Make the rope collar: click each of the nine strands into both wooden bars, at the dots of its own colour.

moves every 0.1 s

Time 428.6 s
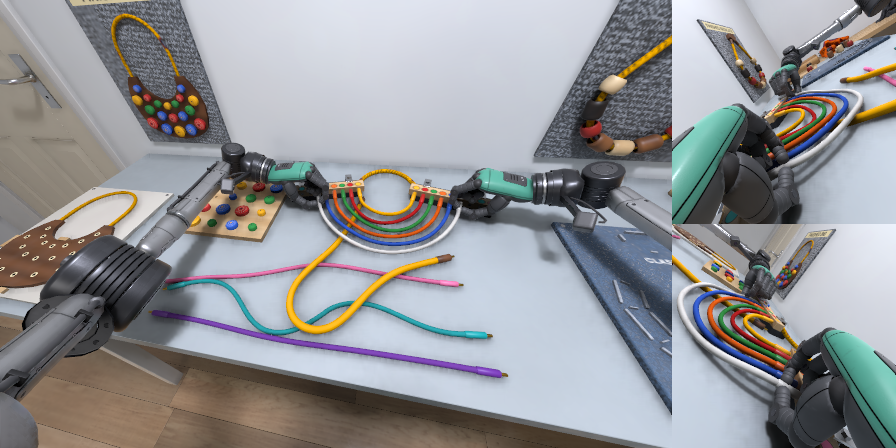C544 R561592352449583522426444537000t520539606i519556609m506545563r490543556l478541551e606560253 L487592361556581483418557502000t517465607i519446610m507457574r490460566l479461560e426564292 E510527

Lt503480487i505520485m500500497r500500497l501500497
Lt504474481i506524478m500500497
L500499501t503475482i505524479m500500497r500500497l501499497
L499498502501501500500m500500497r500500497l501499497
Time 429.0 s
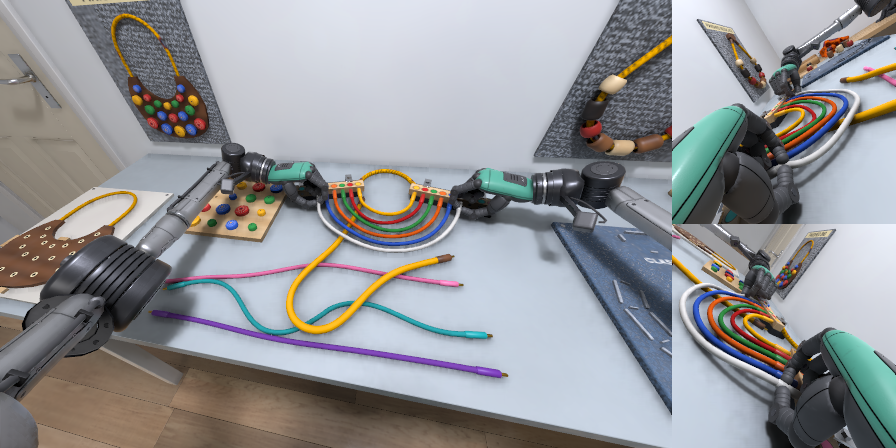C544 R561592352449583522426444537000t520539606i519556609m506545563r490543556l478541551e606560253 L487592361556581483418557502000t518464606i519448609m507457571r490460563l479461557e426564292 E510527

L498497503501502500500m500500497
L497496504501502500500t503475482m500500497r500500497l500500498
L497497506501501500500m500500497r500500497l500500498
L497498506m500500497l500500498
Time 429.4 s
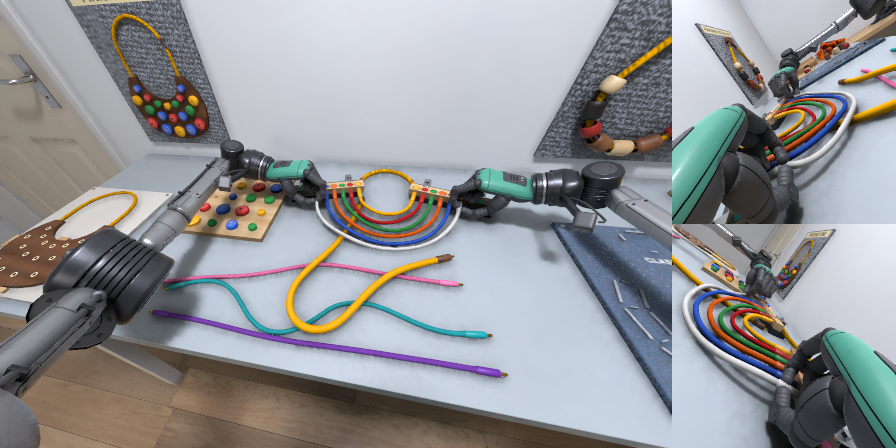C544 R561592352449583522426444537000t520539606i519556609m506545563r490543556l478541551e606560254 L486591362556581483418557505000t518463607i519447609m507456567r490460559l479460554e427562294 E510527

L497499506t503474481i506524478m500500497r500499498l500499498
L498498506r500499498
L500497506m500499498
L501498506i506525477r499499499l500499499
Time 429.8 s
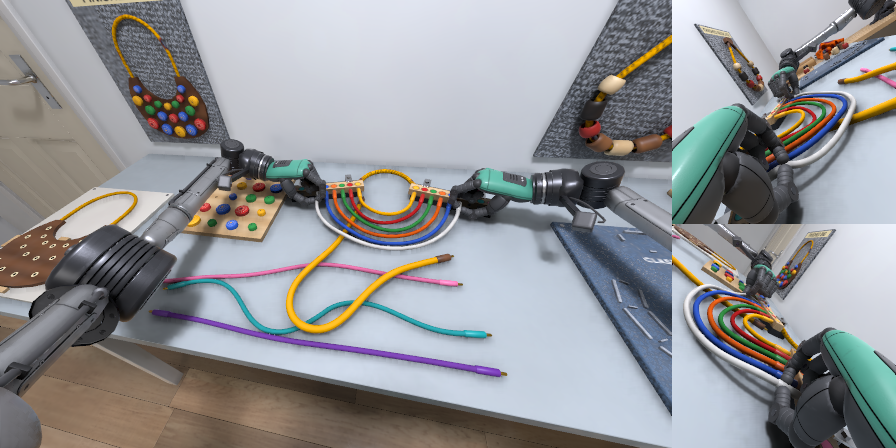C544 R561592352449583522426444537000t520539606i519556609m506545563r490543556l478541551e605560254 L485591362556581483418557505000t518463607i519447609m507456564r490459557l479459552e428561294 E510527

L502499506
L501500506i506525478m500499499r500499499
L500501506i506525477r500498499
R504500503 L497501506
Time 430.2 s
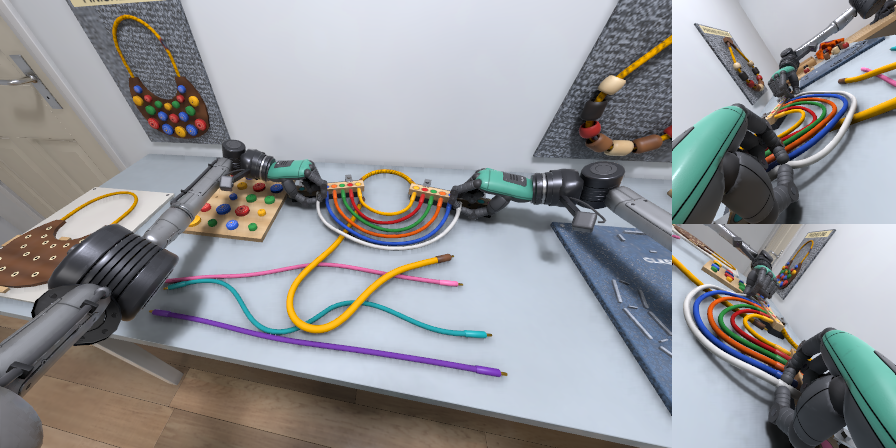C544 R561592353449583522426444537000t520539606i519556609m506545563r490543556l478541551e605560254 L486592362556581483418557505000t518463607i519447610m507455563r490458556l478458551e429561295 E510527

L496500506
L496498506
L497497506
L499497507
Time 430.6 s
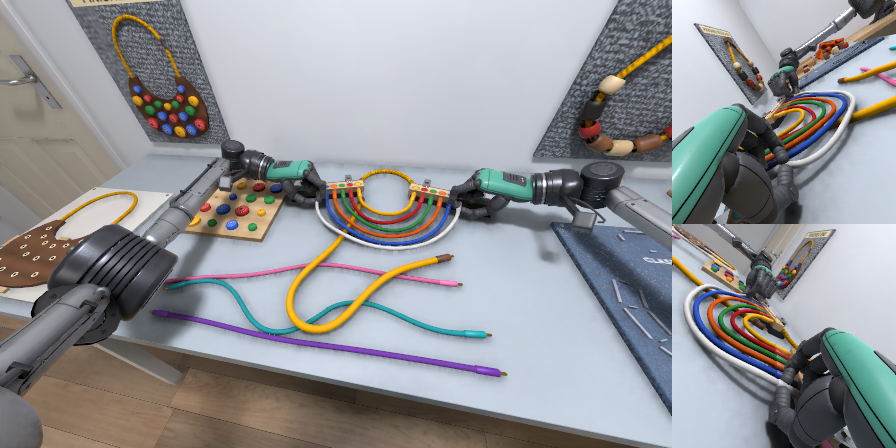C544 R561592353449583522426444537000t519539606i519556609m506545563r490543556l478541551e605560254 L485592362556581483418557505000t518463607i519447610m507455563r490457556l478458551e429561295 E510527

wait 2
Lt503475482i506524478
Lt503478484i506522481
Lt502480487i504520484m500501501r500500501l500500501
Rt502522484i505476482 L499499506t502483489i504518486m500501502
R502500501t501519488i504480486m500500499l500501500 L499499503500500500500t501485492i503516489
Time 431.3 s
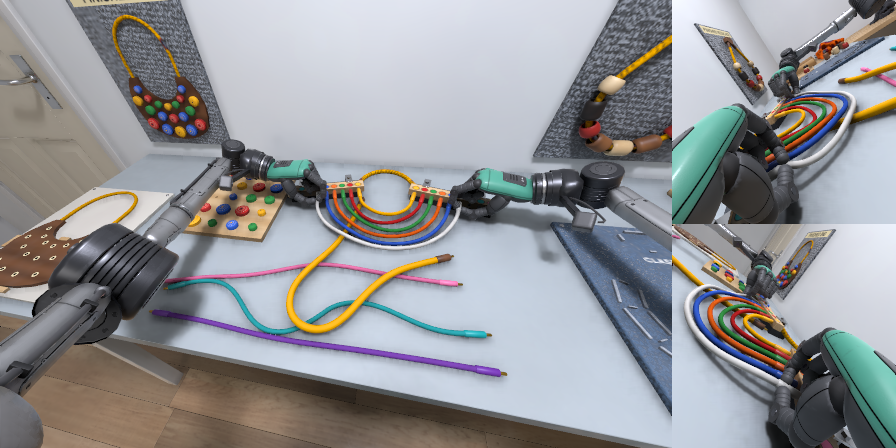C544 R561592353449583522426444537000t519539606i519556609m506545563r490543556l478541551e605560254 L486591363556581483418557505000t518463607i519447610m507456563r490457557l478458552e429561295 E510527

R501499500500500500500t500515491i503483489r500501499l500501499 L500499501t501486492i503515489
R500499499t500510494i502487493 L500499500t501489493i503512491m500499499r500500499
R500500499t500508495i502490494 L500499500t501490494i502511492
Rt500505497i501493496m500499503r500499502l500499501 Lt501493496i502507494m500500501r500501501l501501501
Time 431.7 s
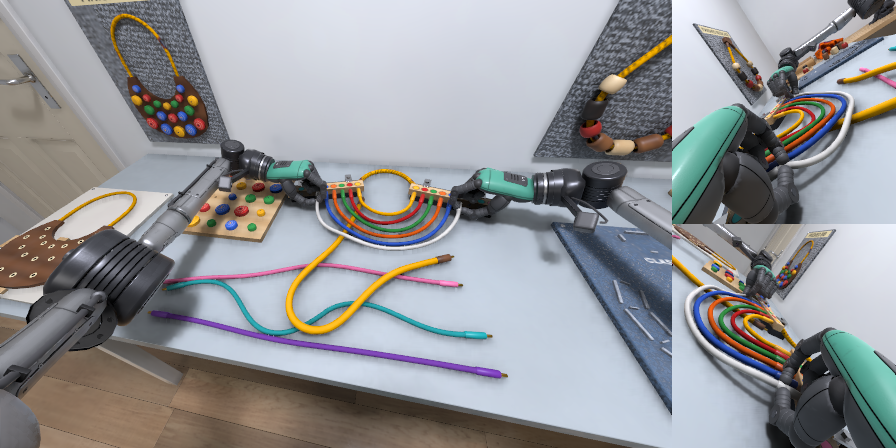C544 R561591352449583522426444537000t519538607i520556609m506545562r490544555l478542550e606560252 L486591361555581483418557505000t518464607i519447610m507455563r490457556l478458552e427562293 E510527

Rt499499499i498500497m500498507r500499503l501498505 Lt500499498i500498497m500501505r500500504l501503503
Rt499495500i498505499m500499507r500496507l501497507 Lt500504499i499492498m500501509r500502509l501502507
Rt499494500i499506499m500498508r500498506 Li498492498m500500506
Rt499494501i499506500m500500505 Lt499504500i499493500m499500506l500500504
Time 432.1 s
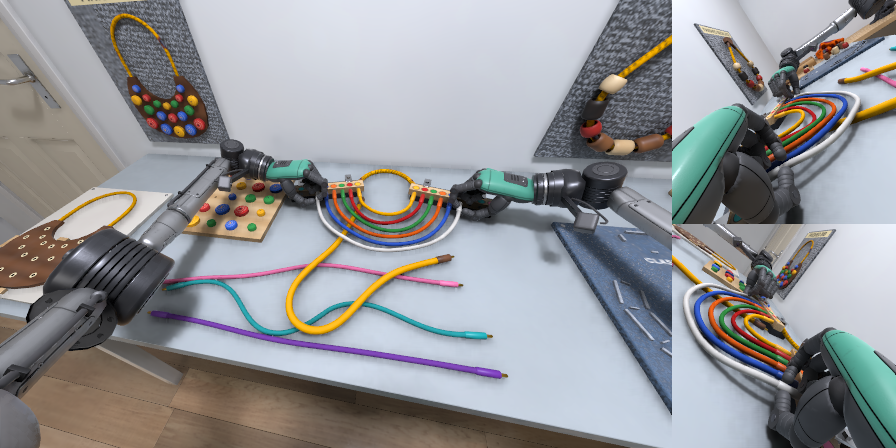C544 R561592351449583522426444537003t518534606i518560608m506543569r490540561l478539556e606560252 L486591361556581483418557505003t518467606i518441607m507456571r490459564l479461558e427562293 E510527

Rt500498500i500503500m500500505r500500502l500500502 Ll500500502
Ri500501500m500501502r500500502 Li500499500m500500502
R500498499i500499500m500501502r500500502l500500502 L499499499m500500501
R501496499r500500502 L498497500i500501500e496496500
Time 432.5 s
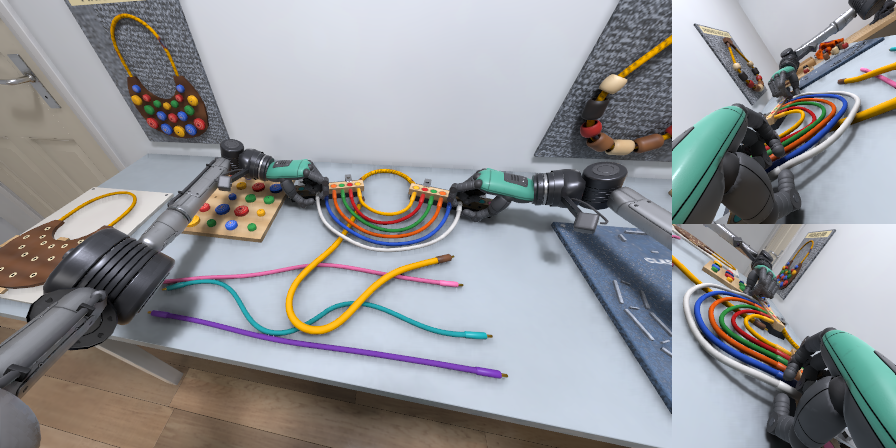C544 R561592351449583522426444537007t517532606i518563608m506543574r490541564l478539558e606560252 L486591361556581483418557505007t517468606i518437607m506456574r490459566l478461560e427562293 E510527

R503493497r500500502l501500501 L496493500
R504485491 L493485495
R503479484 L491480489
R502479482e516490483 L492480486
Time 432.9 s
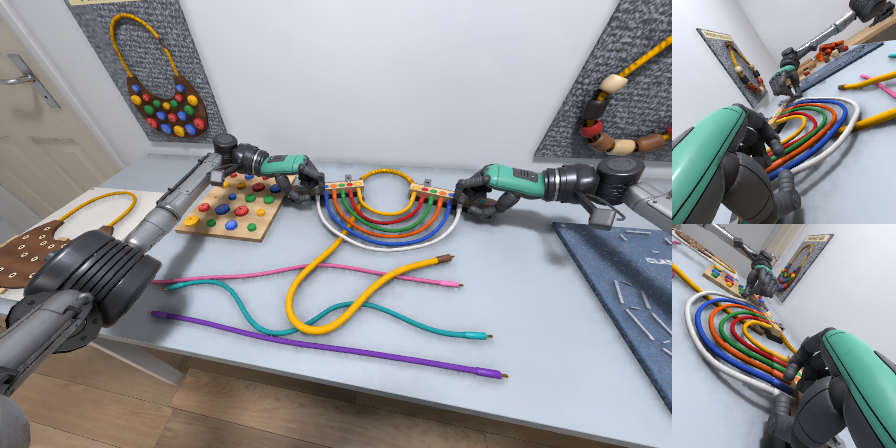C544 R562587348449583522426444537007t518532606i518562608m506544574r490541566l479539559e609558248 L483586360556581483418557505006t517468606i518438608m506456574r490459566l479461560e422562291 E510527

R499484484 L495484487
R499491491 L498491492
hold
hold
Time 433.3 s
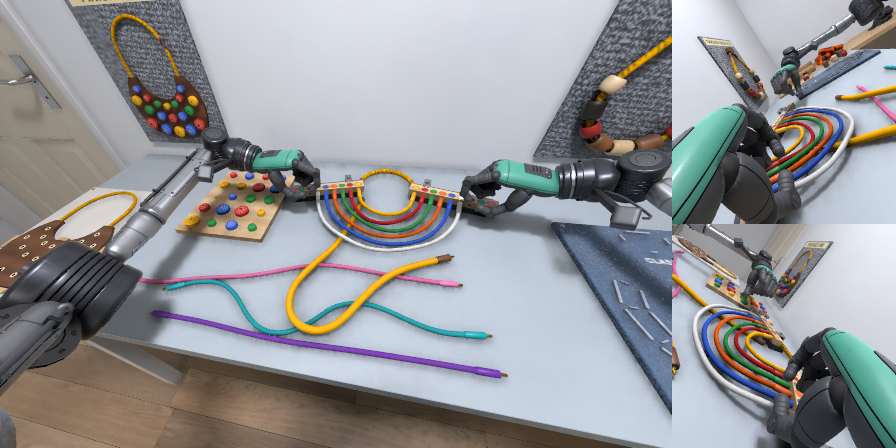C544 R562582344449583522426444537007t518532606i518562608m506544574r490541566l479539559e613556245 L482582356556581483418557505006t517468606i518438608m506456574r490459566l479461560e417563289 E510527

hold
hold
hold
hold
Le497495501
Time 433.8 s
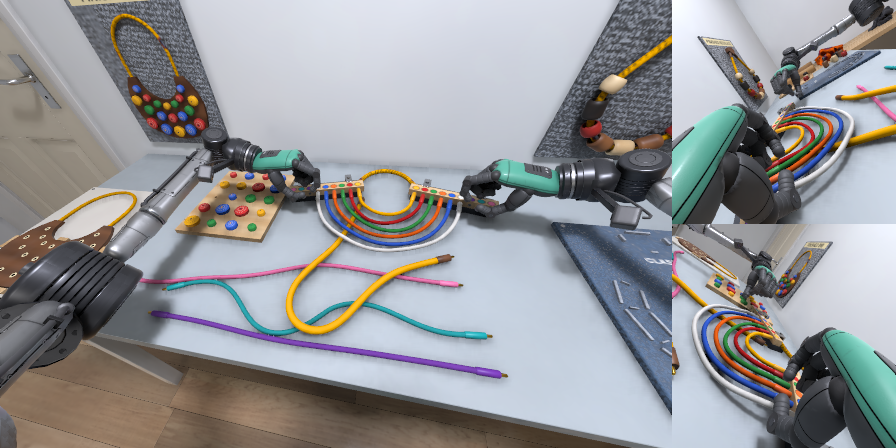C544 R562582344449583522426444537007t518532606i518562608m506544574r490541566l479539559e613556245 L482582356556581483418557505006t517468606i518438608m506456574r490459566l479461560e417563289 E510527

Le494491501
Le492489502
hold
hold
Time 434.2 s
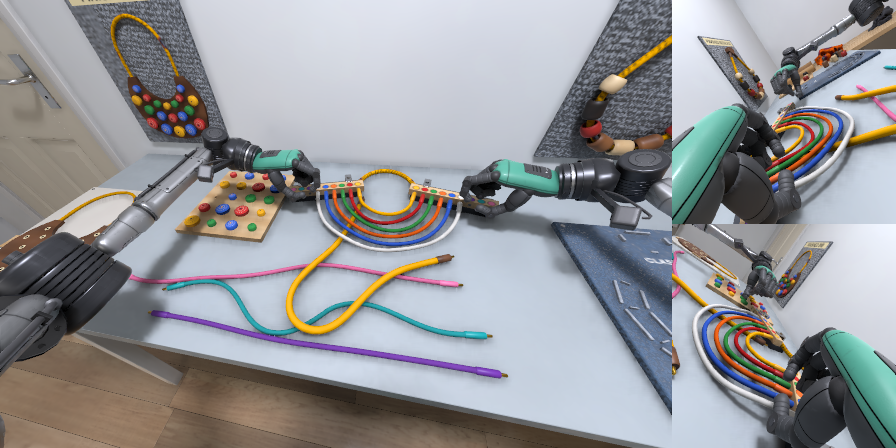C544 R562582344449583522426444537007t518532606i518562608m506544574r490541566l479539559e613556245 L482582356556581483418557505006t517468606i518438608m506456574r490459566l479461560e415560290 E510527

L500499500
Le498496501
hold
hold
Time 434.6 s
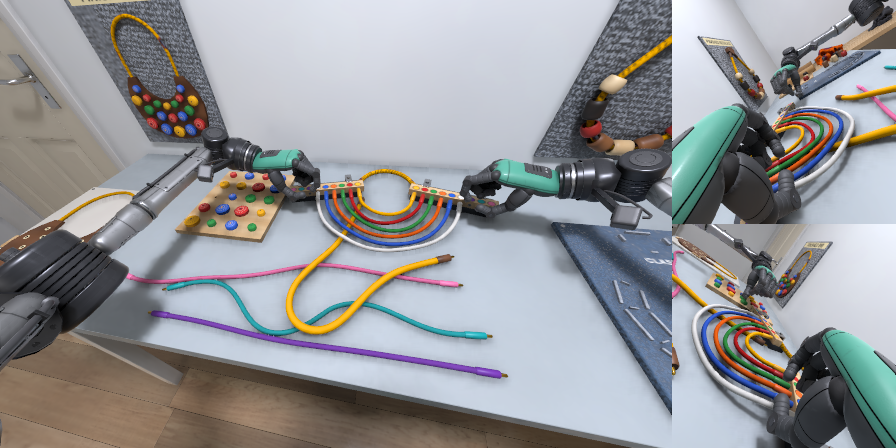C544 R562582344449583522426444537007t518532606i518562608m506544574r490541566l479539559e613556245 L482582356556581483418557505006t517468606i518438608m506456574r490459566l479461560e414559290 E510527

R500500499t500499500i500501500 Lt500501500i500499500
R498500497499502499500t499493502i499506500 L496500498500498501500t500507501i499494500
R496499495498504499500 L491499496499495502500i499494500
R493499491497508498500t500495500 L483499493498490504500t500505500
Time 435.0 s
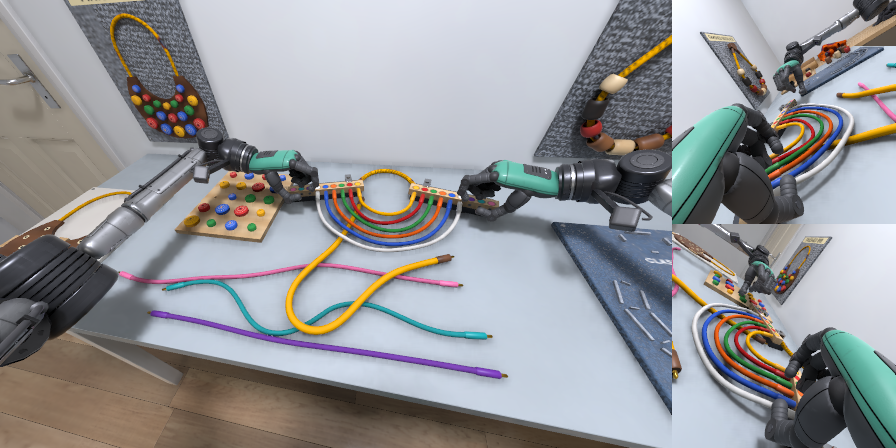C544 R561582343450584523427446541015t517526608i517568608m506544575r490541566l479539559e614556243 L480582356555582485417556501015t517474607i517432608m506456574r490459566l479461560e411559288 E510527

R491498487496512497500 L477499490497486506500
R488498483495514497500 L472500487497484507500
R486498482494516497500 L470499486496482507500
R486499482494516496500 L469499486496481507500
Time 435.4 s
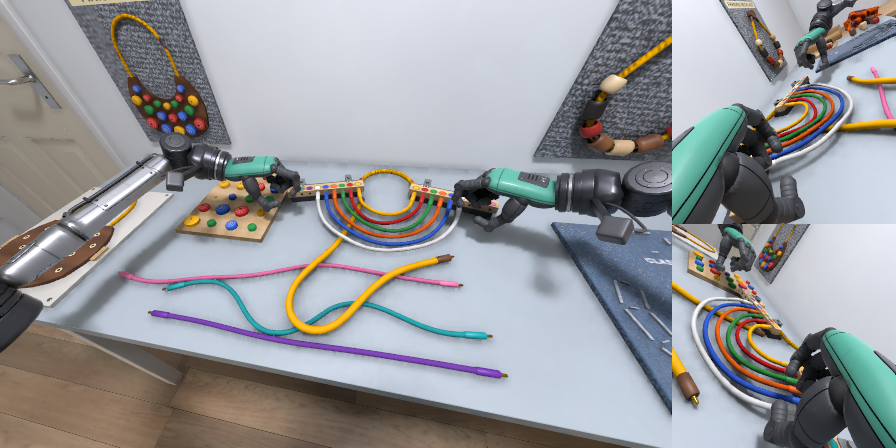C544 R557582337460588525434453559016t517525607i517568608m506544575r490541566l479539559e620551234 L468582351549587493414547478016t517475606i517432608m506456574r490459566l479461560e395558277 E510527

R486498482494516496500 L469499486496481508500
R486498481493516496500 L469500486496481508500
R486498481493517497500 L470499486496481508500
R486498482494517497500 L470498486496481508500
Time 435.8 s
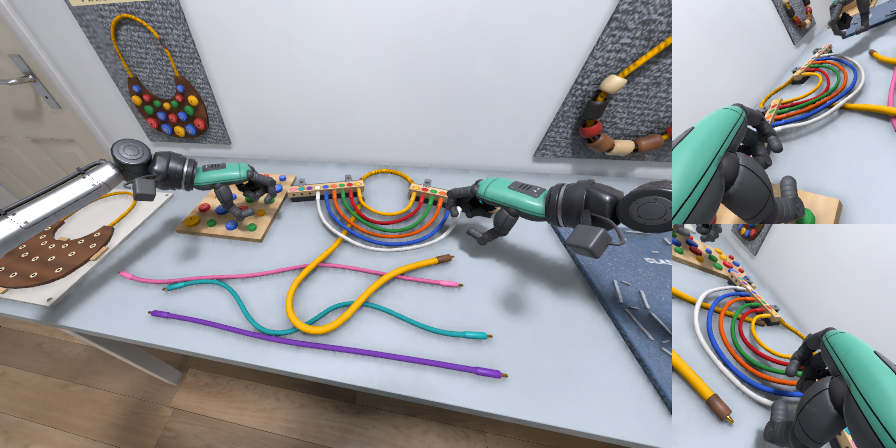C544 R552582329470592525447462576016t517525607i517568608m506544575r490541566l479539559e623544228 L455582346540592500419536454016t517475606i517432608m506456574r490459566l479461560e382550263 E510527

R486498483494516497500 L470498486496482508500
R486497483493516497500e501493500 L470498487496482508500
R487497483493517496500 L470499487496481508500
R487497484494518496500 L470498487496481508500
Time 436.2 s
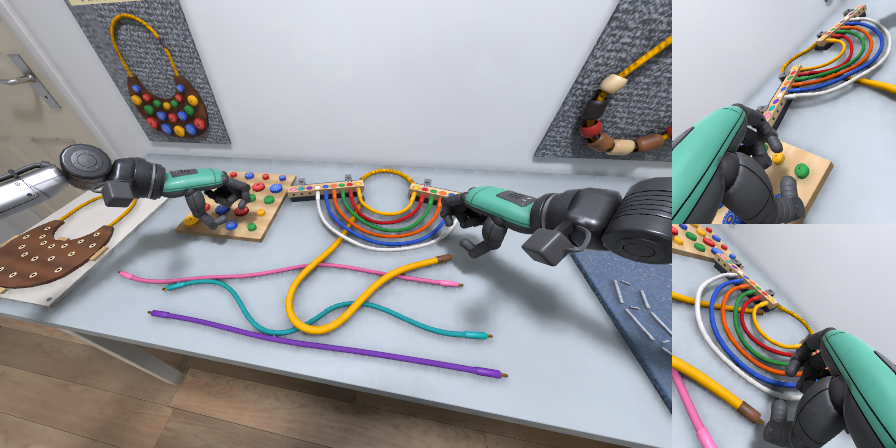C544 R546581322480595522464472589016t517525607i517568608m506544575r490541566l479539559e624541227 L443582340529596504431524432016t517475606i517432608m506456574r490459566l479461560e374538250 E510527

R487498484494517496500 L470498487496481508500
R486498484494517497500 L471498487496481508500
R486498483494517497500 L471499487496481508500
R486497483494516496500 L470498487496481508500e499479478
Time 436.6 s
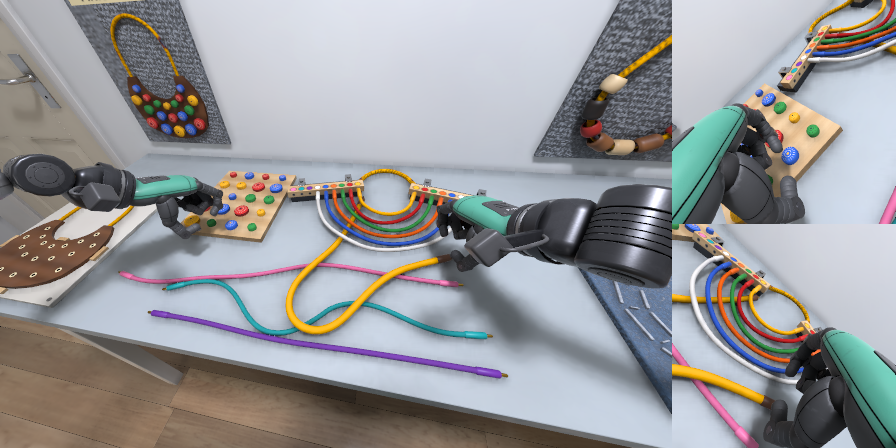C544 R541580315489598518485480597016t517525607i517568608m506544575r490541566l479539559e622542233 L430581335517598505449513415016t517475606i517432608m506456574r490459566l479461560e372526239 E510527

R486498483493516496500 L470498488496481508500
R486501483493516496500 L470501488496482507500
R486505483494515496500 L471505487496483507500
R488508485495513497500e484502527 L473508488496484507500
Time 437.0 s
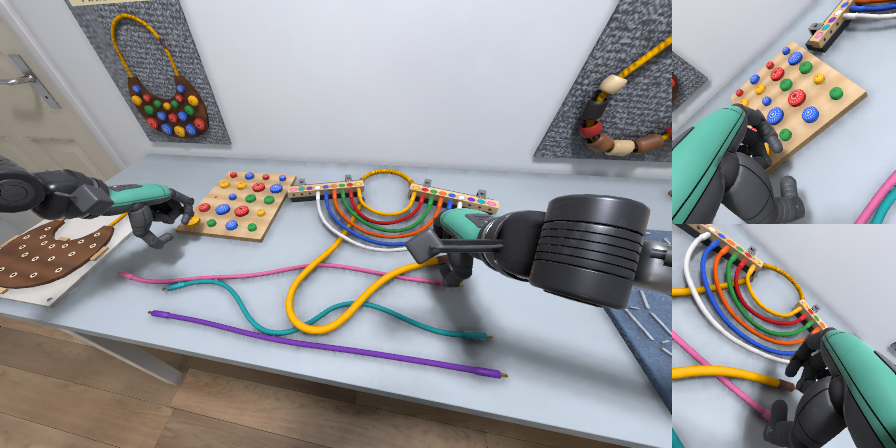C544 R536581308498599512506489599016t517525607i517568608m506544575r490541566l479539559e616544244 L418582330506600503471505404016t517475606i517432608m506456574r490459566l479461560e372519231 E510527

R489510486495511497500 L476510490497486506500
R492509489496508498500 L482510492497490504500
R494507493497505498500 L488506495498494503500
R497503497499503499500 L495503497
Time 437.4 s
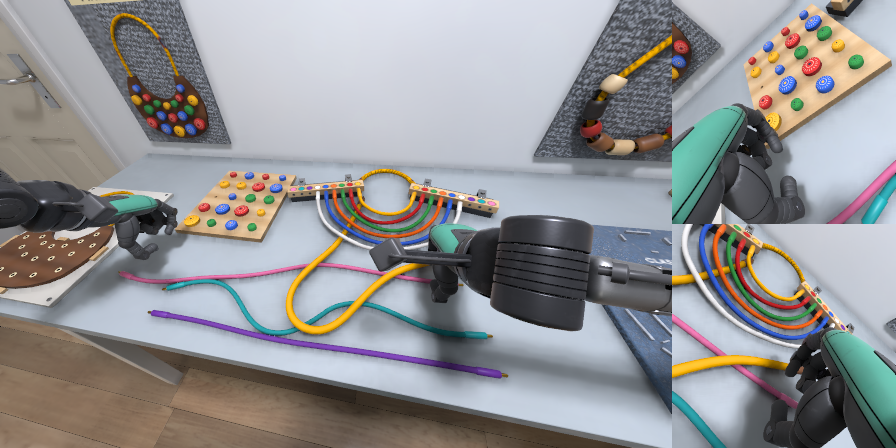C544 R533585304501600507516493599016t517525607i517568608m506544575r490541566l479539559e612545252 L411585327500600500483500401016t517475606i517432608m506456574r490459566l479461560e373515228 E510527

R499501499 L499501499
hold
hold
B497498500
B486494500
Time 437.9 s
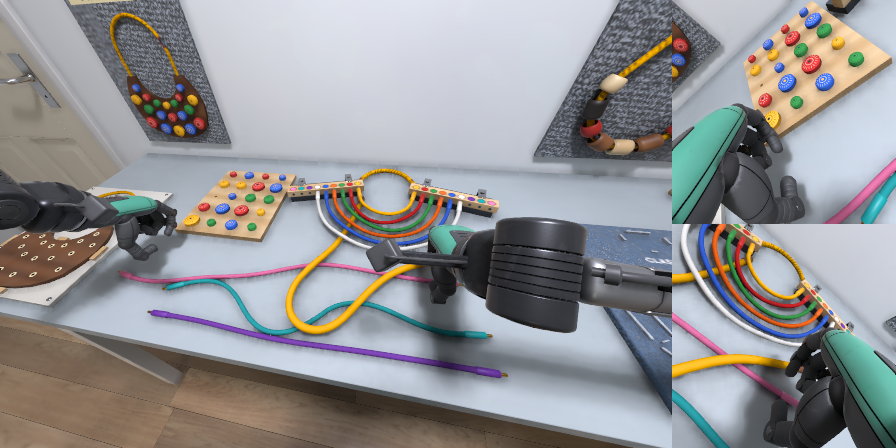C544 R533585304501600507516493598016t517525607i517568608m506544575r490541566l479539559e611545252 L411586327500600500483500401016t517475606i517432608m506456574r490459566l479461560e373515228 E510527

B472488500
B458481500
B449477500
L501497497 B444475500
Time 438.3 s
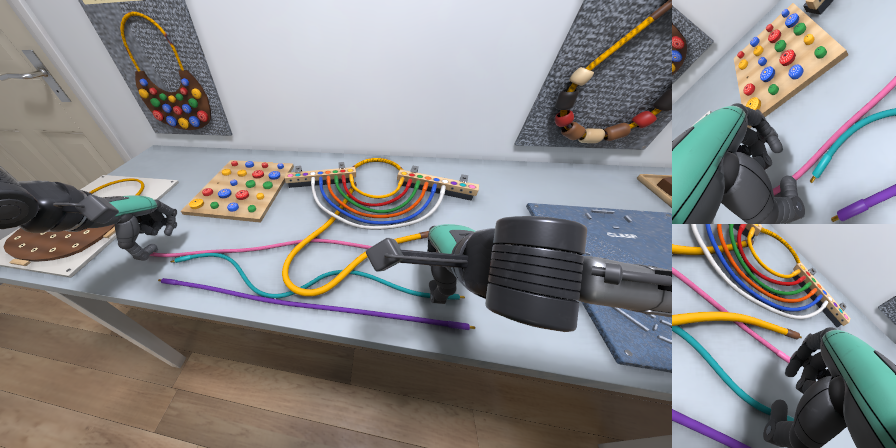C544 R533585304501600507516493598016t517525607i517568608m506544575r490541566l479539559e610545256 L411586327500600500483500401016t517475606i517432608m506456574r490459566l479461560e372515232 E510527

B447476500
B454479500
B466485500
B480492500
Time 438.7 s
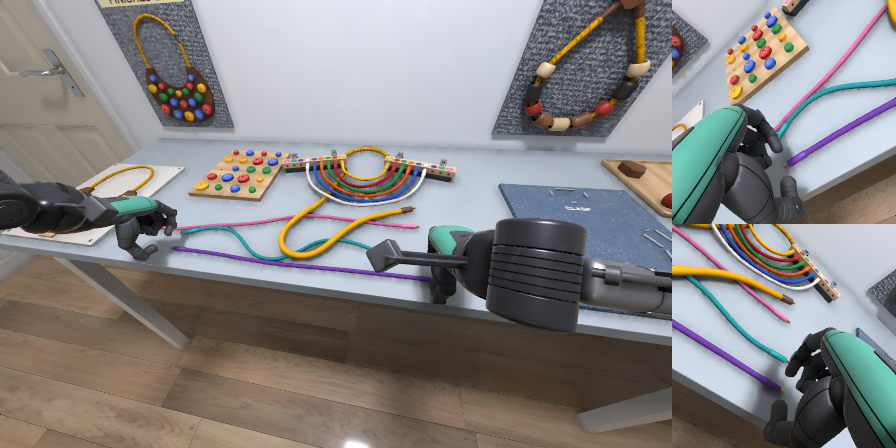C544 R533585304501600508516492598016t517525607i517568608m506544575r490541566l479539559e610545255 L411585328500600500483500401016t517475606i517432608m506456574r490459566l479461560e372515231 E510527

hold
hold
hold
hold
